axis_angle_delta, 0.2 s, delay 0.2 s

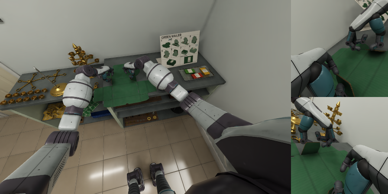R 844 -26 51, 10 18 -98, 83 53 18, 16, tips 27 33 135, 26 84 135, 8 54 93. L 850 133 48, 9 -23 -97, -83 52 -20, 16, tips 26 -33 134, 26 -84 135, 9 -55 93. Base. Camera 148 -18 692, 54 -13 -83, -24 -97 0

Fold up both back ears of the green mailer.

right position: 0.2 3.2 -3.3; rotation: 0.53 0.06 -0.84 14.2; gripper: 1.7; thumb: -0.3 -0.2 0.0; index: 0.0 0.0 0.0; middle: 0.0 0.0 0.1
left position: -0.2 -2.3 -3.2; rotation: -0.54 0.10 0.84 10.4; gripper: 1.7; thumb: -0.1 0.2 0.0; index: 0.0 0.0 0.0; middle: 0.0 0.0 0.0
base: -0.1 0.0 0.0
